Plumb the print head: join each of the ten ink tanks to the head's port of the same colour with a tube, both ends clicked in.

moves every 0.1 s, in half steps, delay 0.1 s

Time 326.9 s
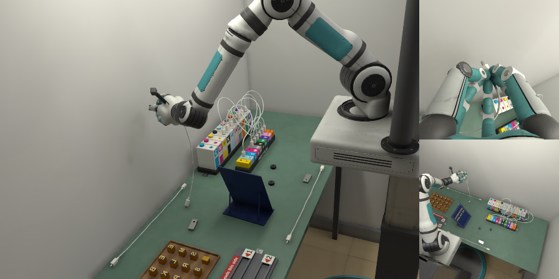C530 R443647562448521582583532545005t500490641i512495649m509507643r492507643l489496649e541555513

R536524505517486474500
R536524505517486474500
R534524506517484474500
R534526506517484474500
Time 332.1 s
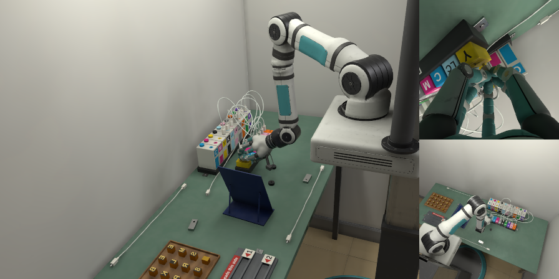C530 R513731609425554539452416524005t500493640i512497649m510509643r492509643l489498649e557595588

R506522493501500502500t500509494i464510471m483481482r516480481l536510470
R507524492499500503500m483480481r517479481
R507520492499500503500l537510469
R507522492t500504498
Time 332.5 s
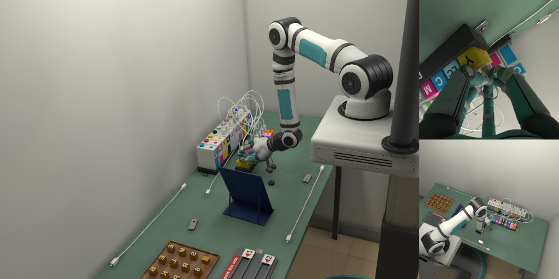C530 R513732609423550540456413522002t500498637i512498648m509509643r492509643l489498649e557600590

Rt500502499l537510470
Ri464510471l538510470
Rm482479481l539510471
hold
Rr517478480l540510470
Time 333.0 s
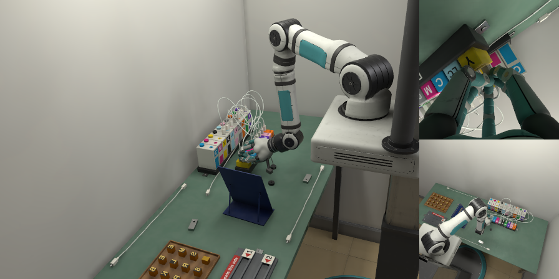C530 R513733609422548541458412522001t500500636i512499648m509510644r492510644l489499649e558601590

R500512496494500487500i463509470r517477480
R496502500491500480500
R492494502l540510469
R491492504l540511470
